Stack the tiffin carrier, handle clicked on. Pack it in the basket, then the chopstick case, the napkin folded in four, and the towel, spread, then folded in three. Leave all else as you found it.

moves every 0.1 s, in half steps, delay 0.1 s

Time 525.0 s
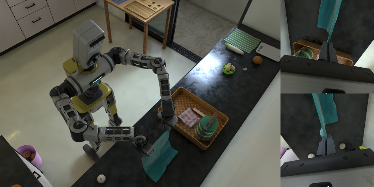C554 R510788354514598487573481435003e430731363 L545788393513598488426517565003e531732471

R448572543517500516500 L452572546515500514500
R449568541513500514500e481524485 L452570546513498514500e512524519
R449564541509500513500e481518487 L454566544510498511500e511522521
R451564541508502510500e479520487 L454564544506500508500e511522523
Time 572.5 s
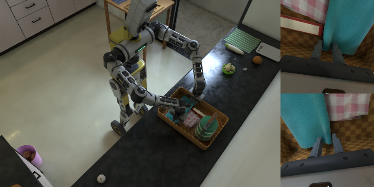C554 R570834432500600500575500434028e501756434 L605834471500600500425500567028e597756539

R513474491 L511474488500500498500
R505462495 L506460493e502474499
R498450501e493466488 L498450501e507464506
R490444506e487460485 L492444508
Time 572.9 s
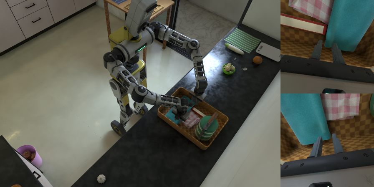C554 R571826431500600500575500434028e502752434 L606826470501600500425500567028e597751539

R486434513 L487434511
R484424517 L484422515
R482416516 L482416516
R482416516 L482416516
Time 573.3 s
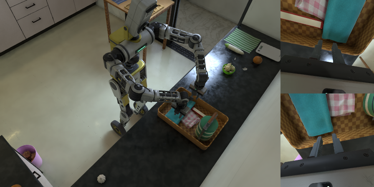C554 R569812433500600500575500434028e498745431 L603812472501600500425501567028e599745543

R484426515500500500500e482456491 L484426515e504458516
R487444511e487464495 L487444511e502464511
R490466506 L492466508
R497486503 L495486503
